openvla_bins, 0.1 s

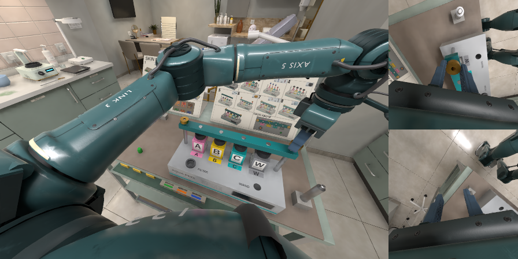R 443 123 237, 0 73 68, -88 33 -35, 43. L 274 37 343, 0 73 68, -78 43 -46, 29. Base. Camera 476, 0 -73 -68

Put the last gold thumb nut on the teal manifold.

128 128 128 128 128 128 99 128 129 129 128 128 128 47 128 128 128
